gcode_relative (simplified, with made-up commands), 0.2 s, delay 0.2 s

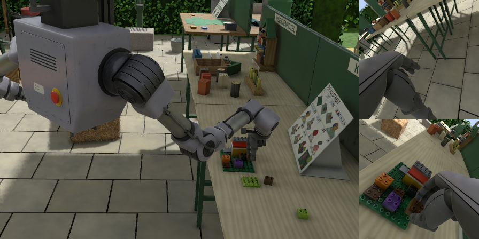R 651 -219 66, 0 0 -100, 73 68 0, 25, tips 15 27 124, 22 67 126, 5 67 125, -12 43 56, -28 40 50. L 344 484 25, 0 0 -100, -100 0 0, 96, tips 15 12 123, 26 -105 124, 5 -106 125, -16 -106 122, -40 -102 103. Base. Camera -589 -907 819, 69 60 -40, 67 -74 4

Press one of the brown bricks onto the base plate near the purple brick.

T1 G91 G1 X0.0 Y-0.2 Z-3.6 A0.0 B0.0 C0.0 S10.7
